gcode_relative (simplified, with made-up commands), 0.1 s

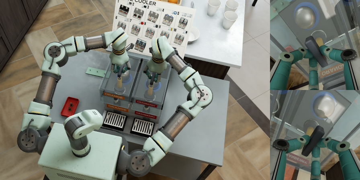R 527 -205 364, -1 2 -100, -2 -100 -2, 10, tips 0 -19 146, 7 7 143, -8 7 143. L 534 -22 362, 0 -2 -100, -5 -100 2, 9, tips 0 18 146, 6 -8 143, -6 -8 143. Base. Camera -309 -235 1512, 54 8 -84, 21 -98 4

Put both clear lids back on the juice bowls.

T1 G91 G1 X-0.2 Y-0.2 Z-1.4 A0.0 B0.0 C0.0 S7.6
T2 G91 G1 X-0.2 Y0.6 Z-2.3 A0.0 B0.0 C0.0 S8.4
